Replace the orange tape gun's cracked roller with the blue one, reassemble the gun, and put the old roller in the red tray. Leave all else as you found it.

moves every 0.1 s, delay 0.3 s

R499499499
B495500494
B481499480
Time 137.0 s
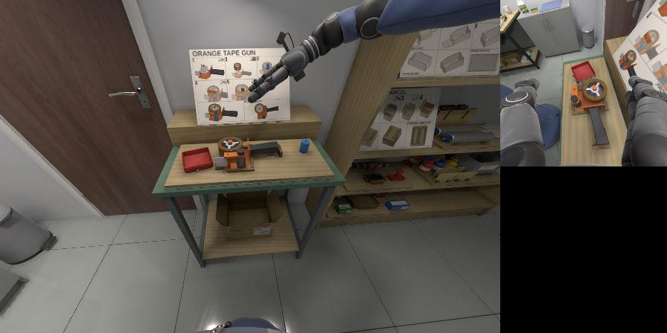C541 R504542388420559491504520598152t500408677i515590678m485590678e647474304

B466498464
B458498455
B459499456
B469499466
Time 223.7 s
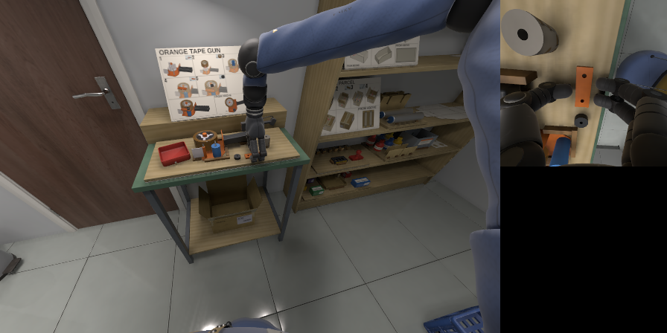C541 R504605388500600500527500404035t500471658i515528660m485528660e600487346

Ri500495500m500495500
Rt500502500i500495500m500495500
Rt500502500i500495500m500495500
Rt500503500i500495500m500495500
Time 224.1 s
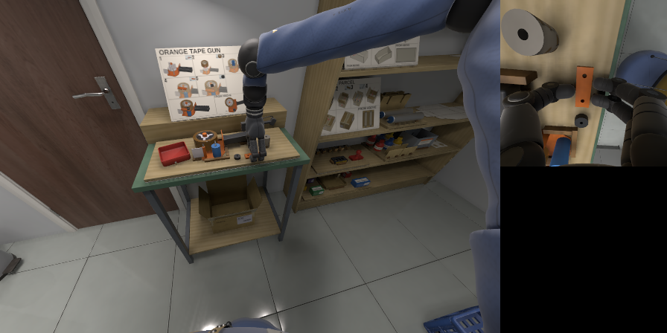C541 R504605388500600500527500404024t500476658i515523660m485523660e600487346

Rt500504500i500495500m500495500
Rt500501499i500499499m500499499
Rt500502498i500499499m500499499
Rt500505497i500497498m500497498
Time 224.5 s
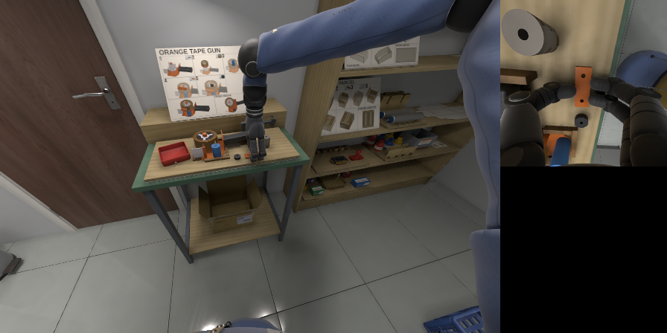C541 R504605389500600500527500404018t500477659i515518660m485518660e600487346

R499499499i500496499m500496499
R499497499
R499492499t500506498i500495499m500495499
R498486499t500506497i500495498m500495498e499492496
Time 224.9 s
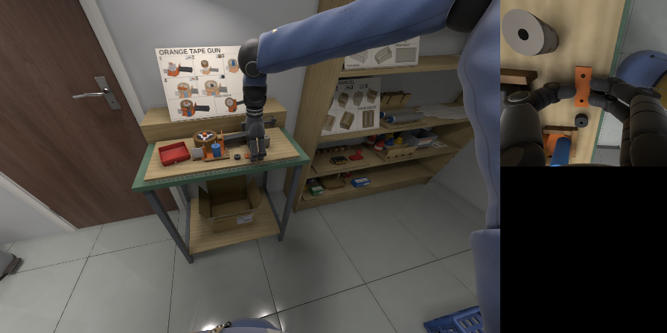C541 R504605389500600500527500404018t500477659i515518660m485518660e600487346

R490478499
R480472498t500507496i500494497m500494497
R466471498
R455473498t500508496i500493497m500493497e459478498
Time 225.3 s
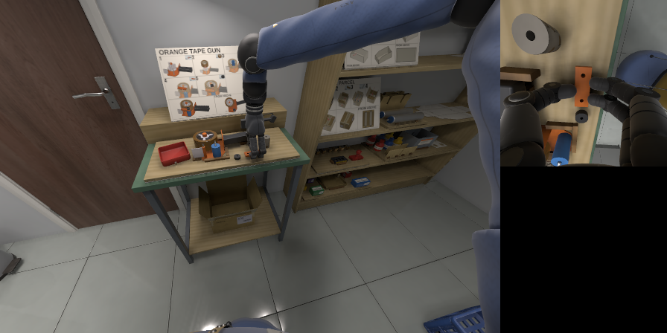C541 R503600388500600500527500404018t500477659i515518661m485518661e598483344

R450474498e451472493
R450473498t500509495i500492496m500492496e453478494
R452474498500501500500e458488498
R453476498e459492500
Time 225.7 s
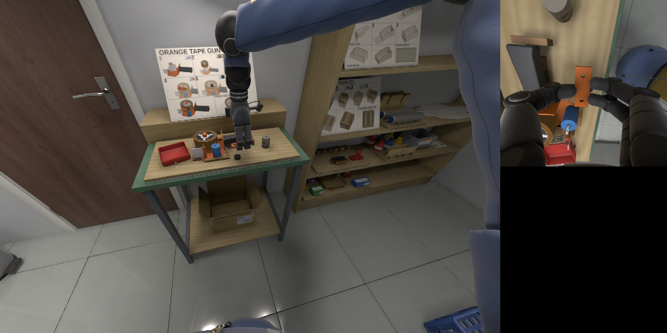C541 R486589388500600500527500404018t500477659i515518661m485518661e582474342

R454483498e460497501
R459493498e465502503
R475509498e479509507
R491518499e495513509
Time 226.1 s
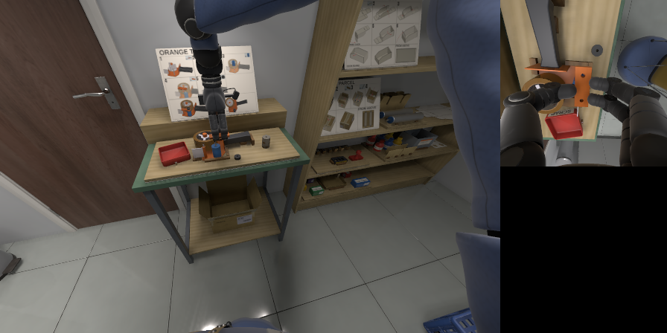C541 R466579387500600499526499403018t500477659i515518661m485518661e564469341

R499515500e502511507
hold
hold
hold
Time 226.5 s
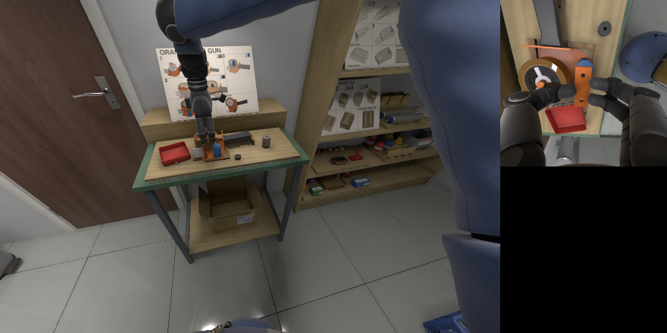C541 R460584387500600499526499403018t500477659i515518661m485518661e558472343

R499499498
R500500497500501500500
R500500496500502500500
R500500497
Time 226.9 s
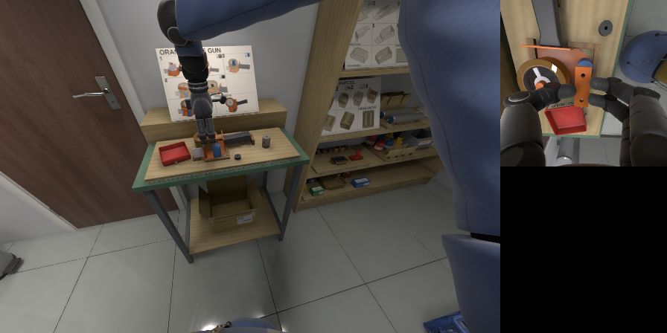C541 R460584387500600500526500403018t500477659i515518661m485518661e559472343

R499501498
R499502499
R499503499
R499503499
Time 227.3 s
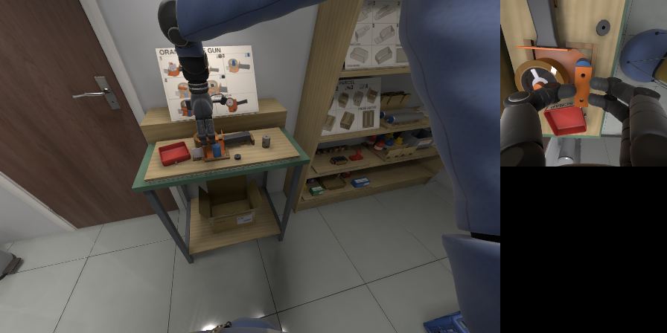C541 R460585386500600500524500403018t500477659i515518661m485518661e559473344

R499503499
R499499499
hold
hold
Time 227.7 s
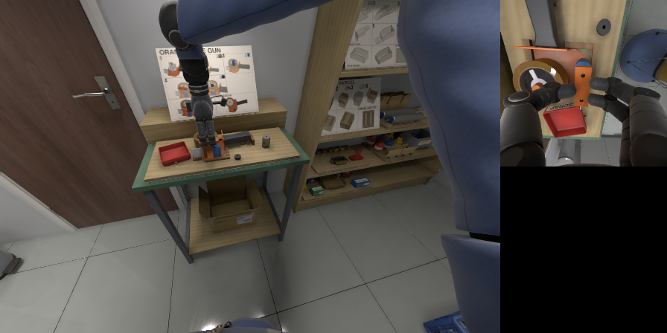C541 R460587386500600500524500403018t500477659i515518660m485518661e559474344

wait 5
R499499500
hold
R498499499
R498499498
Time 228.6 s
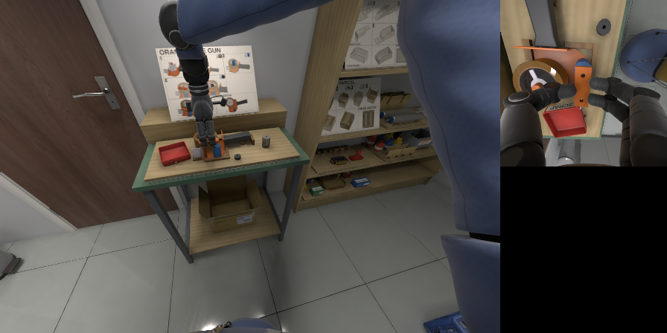C541 R460586386500600499524500403018t500477659i515518660m485518661e559473344

R499499497
hold
R500499498
R500499499
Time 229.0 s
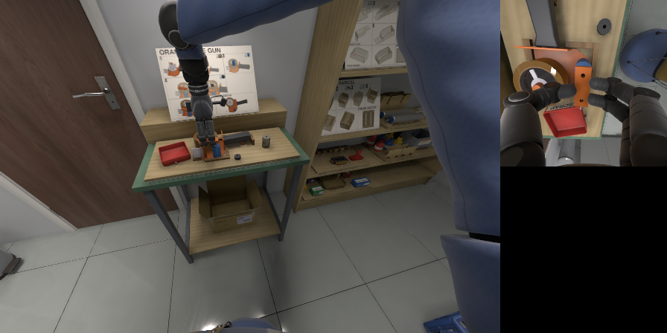C541 R460586386500600499524500403018t500477659i515518660m485518661e559473344

R500499500
hold
R499500500
hold
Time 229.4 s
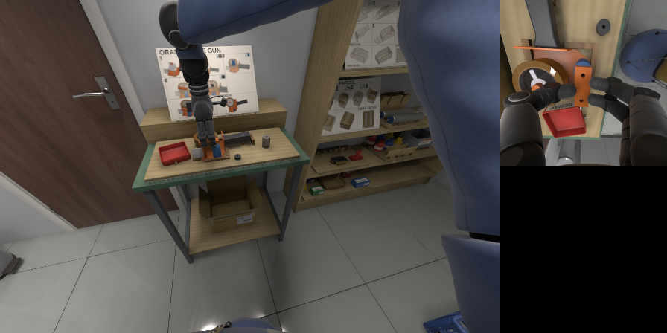C541 R460586386500600500524500403018t500477659i515518660m485518661e560473344

R498499500
hold
R498499499
R499500498
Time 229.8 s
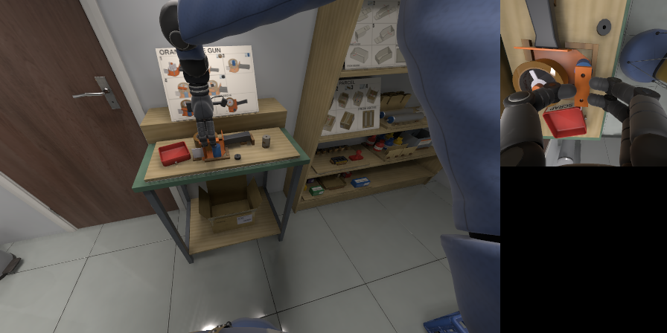C541 R460586386500600499524499403018t500477659i515518660m485518661e559474344

hold
R500501499
hold
R499500499
hold
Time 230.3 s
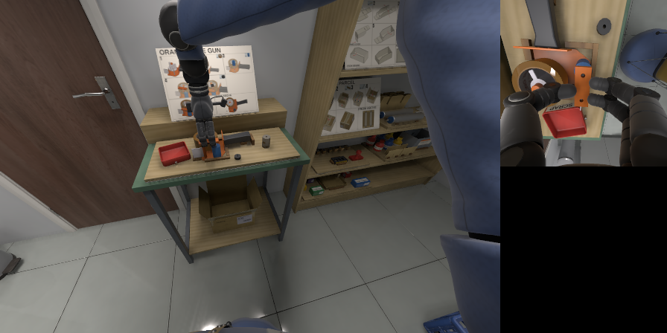C541 R460587386500600500524500403018t500477659i515518660m485518661e560474344

hold
R499500499
R499501499501501500500
R499502499
R499502499
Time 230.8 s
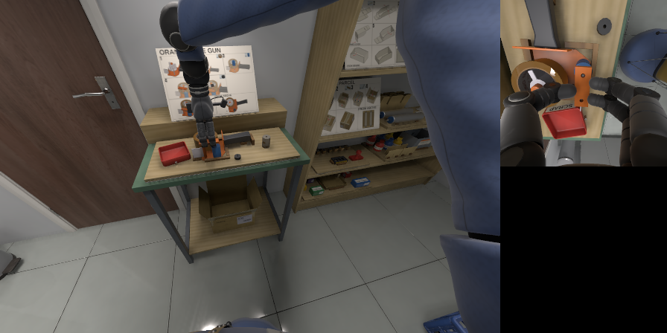C541 R460587386500600500524500403018t500477659i515518660m485518661e560474345

R499502499
R499503499
R499503499
R499503499
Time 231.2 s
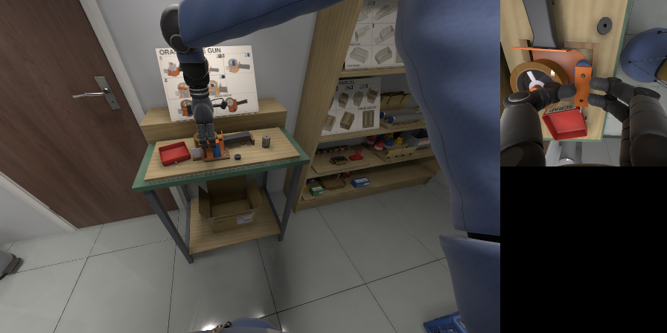C541 R460589386500600500523500403018t500477659i515518660m485518661e560475345

R499502499
R500502499
hold
R499500499
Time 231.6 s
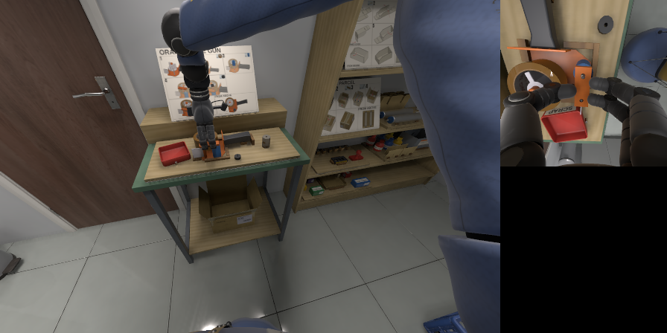C541 R460590386500600500523500403018t500477659i515518660m485518661e560476346

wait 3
Rt500505497i500496498m500496498
Rt500499500i500499500m500499500
Rt500498500i500502500m500502500
Rt500497500i500503500m500503500
Rt500495500i500508500m500508500
R499497499500499500500t500494500i500510500m500510500
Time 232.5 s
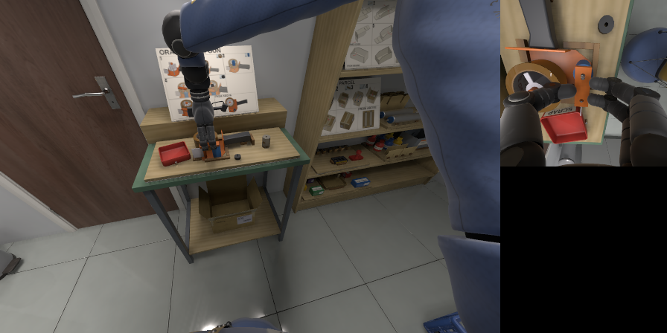C541 R460591386500600500523500403018t500477659i515517660m485517661e560476346

R499485499500497500500
R500473499500493500500t500498500
R505473498500482500500
R510482498500471500500e505481486
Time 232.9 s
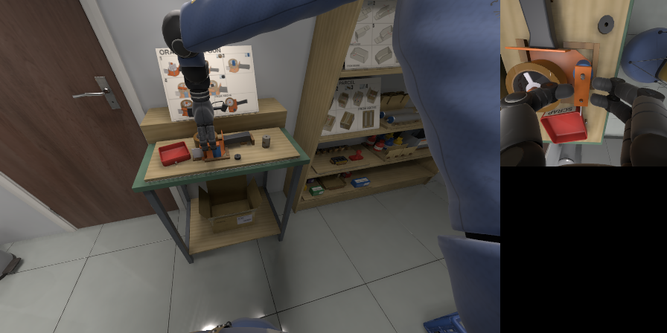C541 R460590386500600500524500403032t500471659i515526661m485526661e560475345

R514493498500464500500
R516501498500461500500
R517505498500460500500
R516505498500460500500
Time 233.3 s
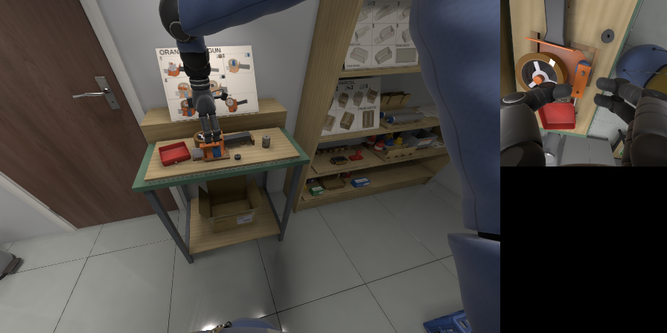C541 R463581386500600500553500415036t500470659i515529661m485529661e562467339

R516505497501460500500e507488490
R516504497501460500500
R516504497500460500500
R516505497500460500500
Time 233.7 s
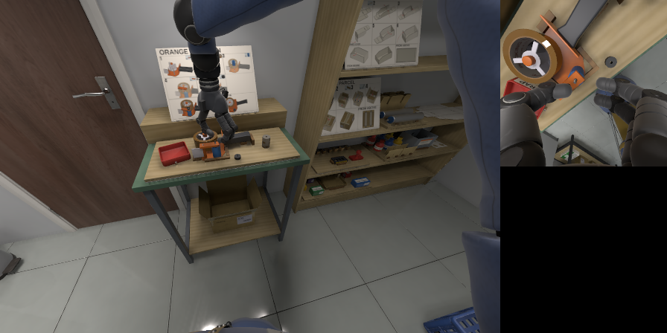C541 R470583385500600500592500460036t500470659i515529661m485529661e566462335

R517506497500460500500
R516504497500461500500e504490489
R516505497500461500500e502490489
R515507498500460500500e501491492
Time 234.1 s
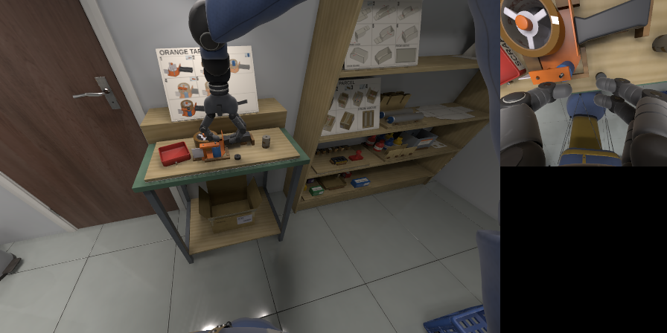C541 R478586384499600500598501519036t500470659i515529661m485529661e569457331

R513513498500460500500e499495496
R510519499500462500500
R506521499500469500500
R502519499500477500500
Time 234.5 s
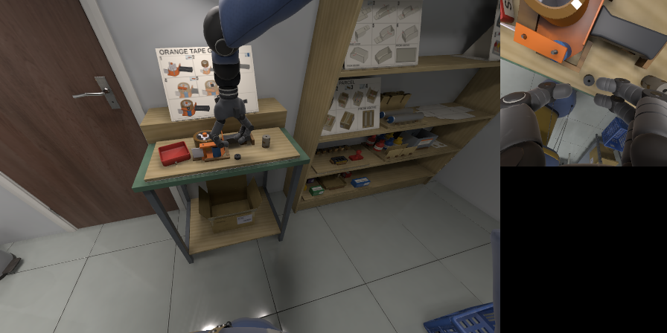C541 R485589384500600499571501570036t500470659i515529661m485529661e570453327

R500511499501488500500
R499503499
hold
hold
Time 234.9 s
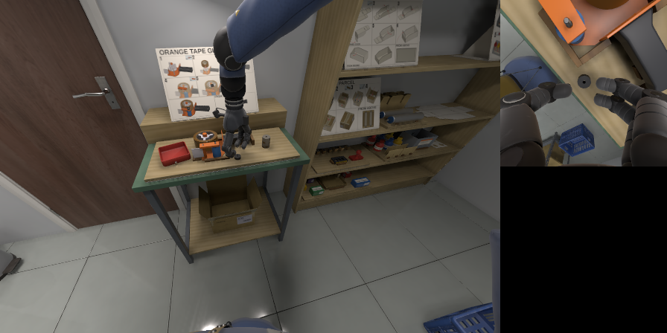C541 R487598384500600499536501593036t500470659i515529661m485529661e567454327

R499506499500500500500
R499514500
R499517500
R499514499
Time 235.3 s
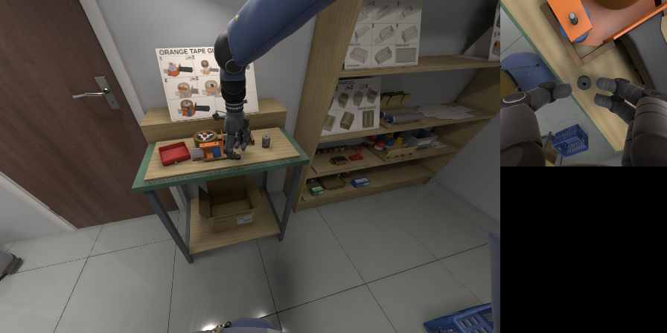C541 R487598384500600500536500593036t500470659i515529661m485529661e568454328

R499507498
hold
R499499499
hold
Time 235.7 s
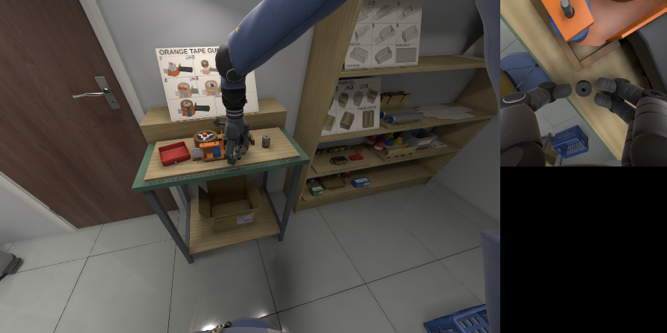C541 R487605384500600499535501594036t500470659i515529661m485529661e567457331

Rt500507499i500495499m500495499
Rt500508499i500494499m500494499
hold
Ri500495500m500495500
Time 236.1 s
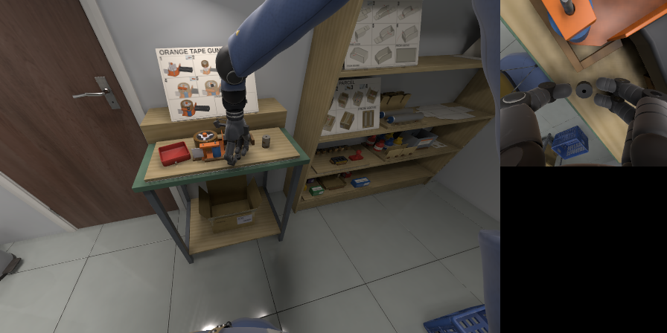C541 R487605384500600500535500594034t500471659i515528660m485528661e567458331

Ri500495500m500495500
Rt500501500i500495500m500495500
Rt500497500i500500501m500495500
Rt500499500i500499500m500500501
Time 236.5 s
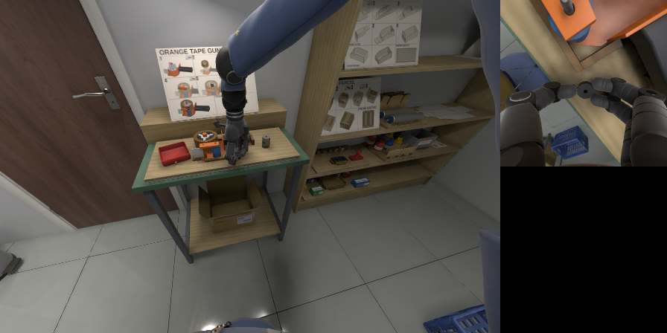C541 R487605384500600500535500594021t500478658i515521660m485521660e567458331

Rt500502499i500498499m500499499
Rt500506498i500496498m500497498
Rt500504498i500497498m500498498
R499498499m500498499
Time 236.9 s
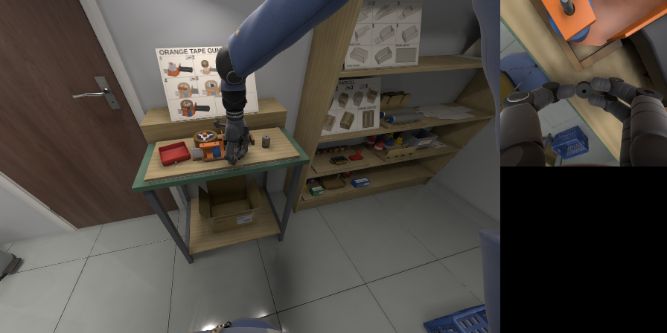C541 R487605384500600500535500594020t500476658i515520660m485519660e567457331

R499497499t500503499i500496499m500497499
R499493499
R498488500t500504499i500495499m500496499
R493479501500496500500
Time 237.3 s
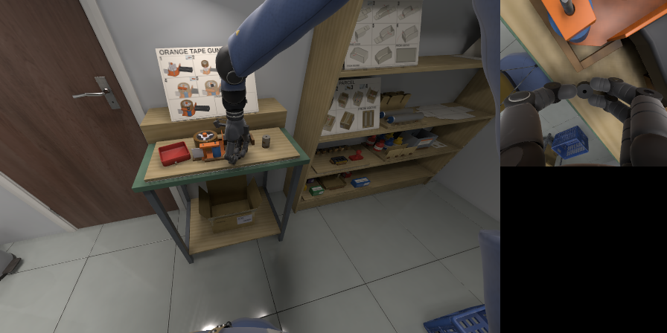C541 R487605384500600500535500594018t500478658i515519660m485518660e567457331

R485470502500492500500
R473465504500486499500t500505498i500495498m500495498e475485486
R464464506500480499500e464485485
R460464507500478500500t500506498e462487486
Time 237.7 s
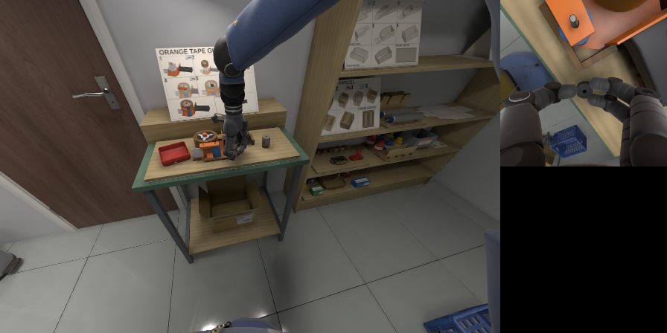C541 R484597384499600500530500595017t500478658i515518660m485518660e565454327

R463468507500479500500i500494497m500494497
R474487505500485500500t500507497
R485505502500492500500i500493497
R494509501
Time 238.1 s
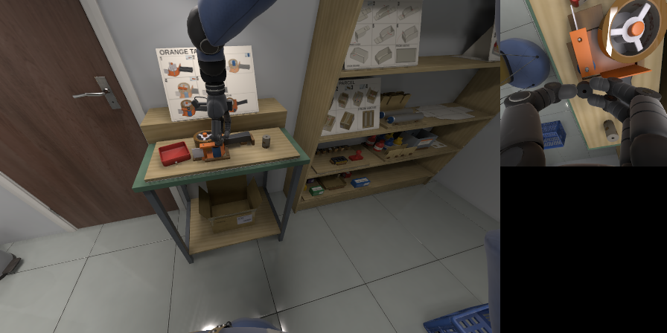C541 R470583387500600499500501600017t500479658i515518660m485518660e551447321

hold
R499499499501500501500
hold
hold
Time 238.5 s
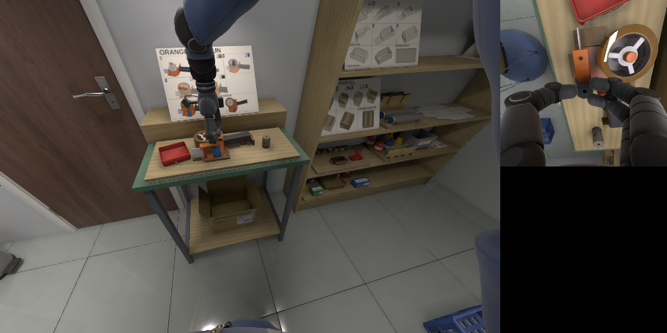C541 R466585388500600499493501600016t500479658i515518660m485518660e546448321

R499499499
R499500498
R499501497
R499502497
R499502498
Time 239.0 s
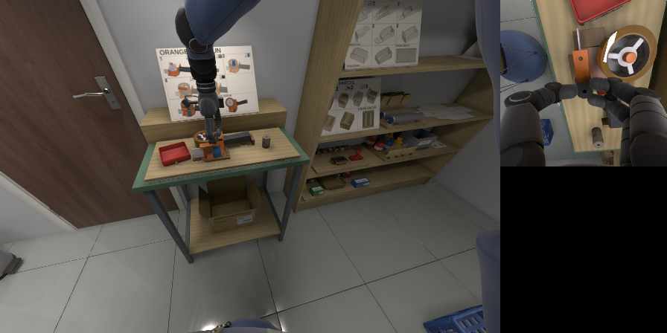C541 R466585388500600500493500600016t500479658i515518660m485518660e547448321

R499502499
R499502499
R499503499
R499504499
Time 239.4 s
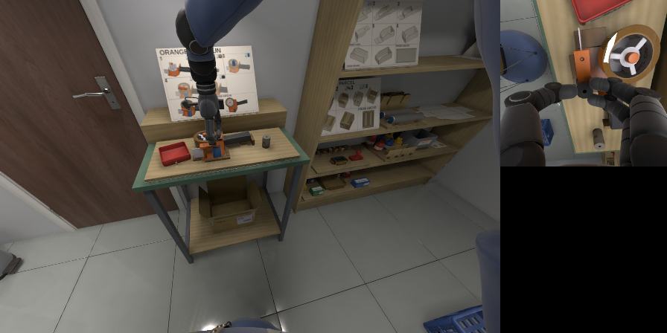C541 R466586388500600500493500600016t500479658i515518660m485518660e547449322

R499503499
R499502499
R499502499
R499502499
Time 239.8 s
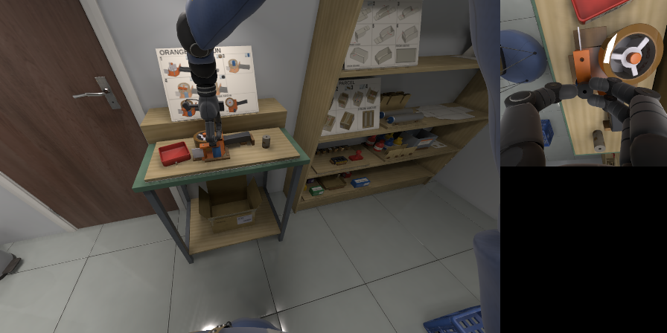C541 R466588388500600500493500600015t500479658i515517660m485517660e547450323

R499501499
R499501499
hold
hold
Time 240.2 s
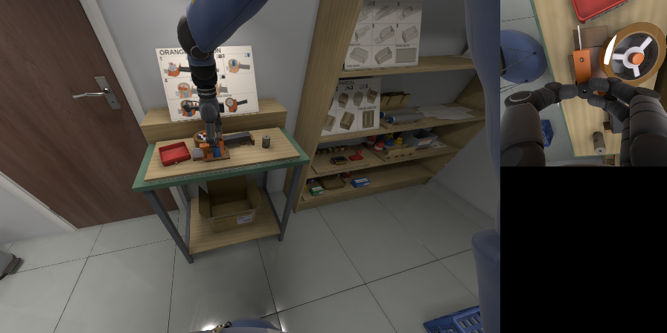C541 R466589388500600500493500600015t500479658i515517660m485517660e547450323

R499500499500508500500
R499500499500519499500
R500500499500534499500
R500500499500546500500
R500500499500552500500
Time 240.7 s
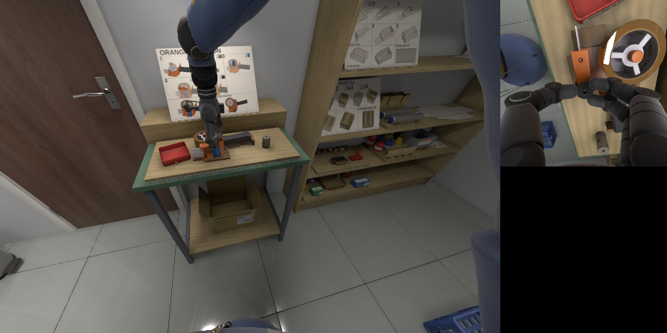C541 R465589388500600500506500600015t500479658i515517660m485517659e548451325

R500500499500553500500
R499500499500554500500
R499500499500554500500
R500500499499553500500e510519516
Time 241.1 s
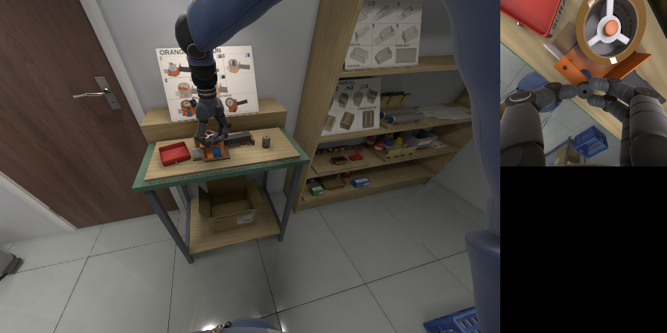C541 R466589388500600500570500572015t500479658i515517660m485517659e554458331

R500500499500553500500
R499500498500553499500
R499500498500552499500
R499500498500551500500
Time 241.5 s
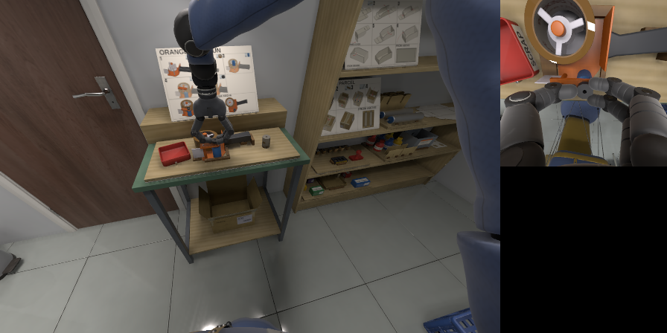C541 R466589388499600500600501501015t500479658i515517660m485517659e560465338

R499499498500551500500e507518513
R499499498500551500500
R499499498500551499500
R499499498500550499500e503517511
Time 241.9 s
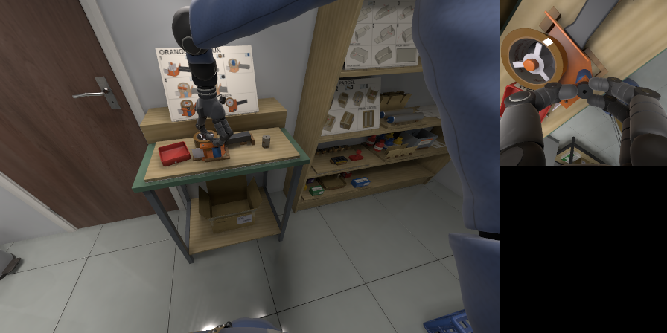C541 R466589388499600500573501432015t500479658i515517659m485517659e564472343

R498499498500550500500
R498499497500551500500
R498499497500551500500e502516509
R499499498500551499500
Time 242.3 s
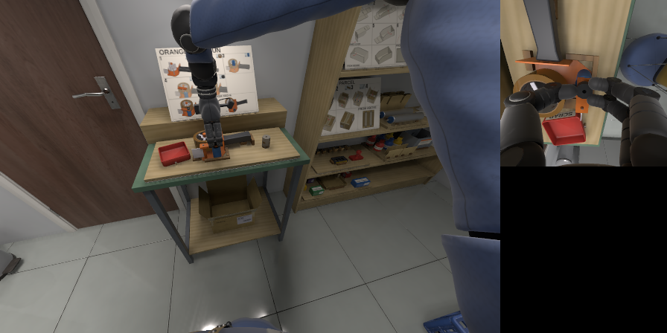C541 R466589388500600501507501400015t500479658i515517660m485516660e566479348

R498499498500550499500
R498499498500550500500e501516509
R498499498500549500500
R499499498500547500500e499502501
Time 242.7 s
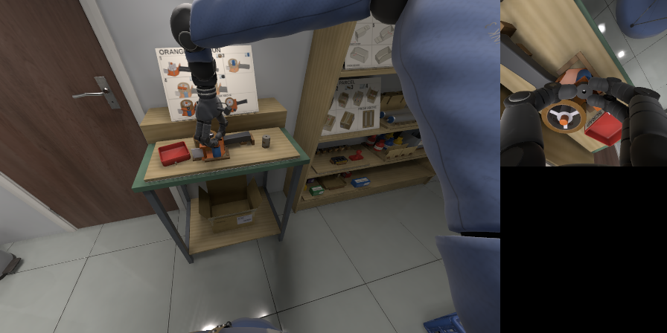C541 R466589388500600501438501422015t500478658i515516660m485516659e567486351

R499499498500546500500e498496498
R499498498500545500500
R498499499500544500500e501510505
R498499499500544500500e498498499
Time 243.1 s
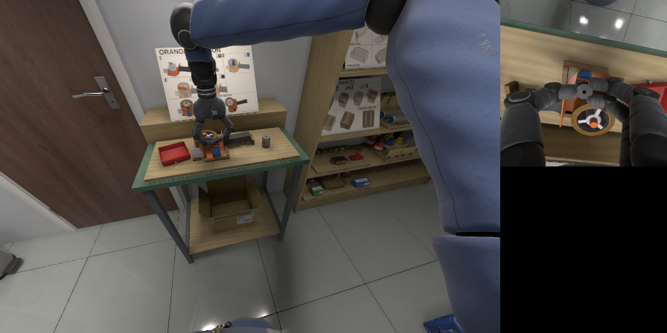C541 R466589387500600500402500481015t500478658i515516660m485516660e567487352

R499498498500545500500e498496498
R499498499500544500500e500503502
R499499499500540500500e498496498
R499498499500535500500e494481490
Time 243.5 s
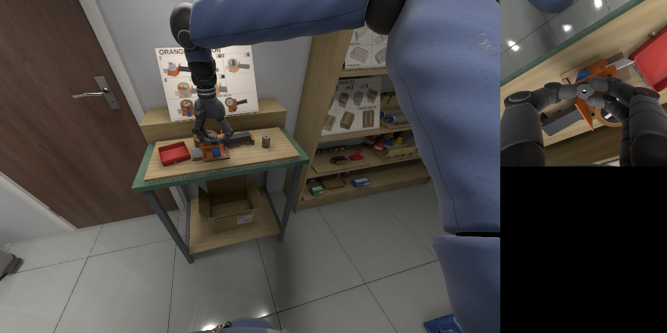C541 R466589387500600500411500545015t500479658i515517660m485517660e567487352

R499498499500522500500e495483491
hold
hold
hold
